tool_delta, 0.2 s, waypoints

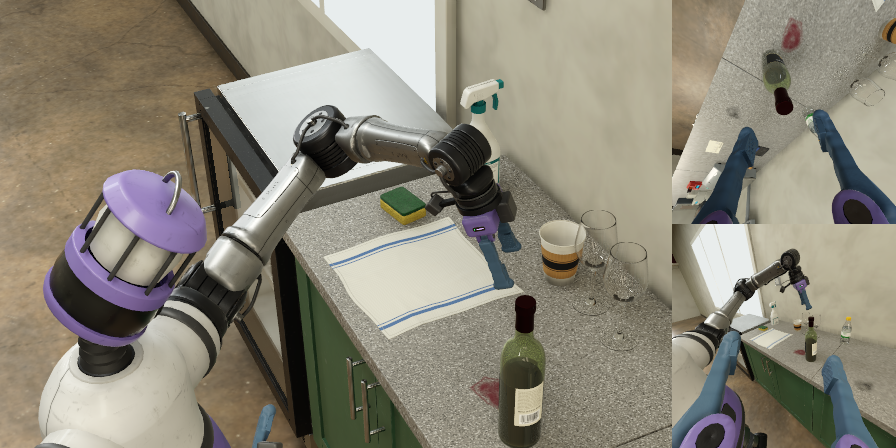R -96 1000 954, 38 9 92, 85 36 -39, 100. L 197 1061 1368, 34 94 -1, 26 -8 96, 70. Camera 2311, -4 58 81, 100 6 0

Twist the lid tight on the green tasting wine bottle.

done
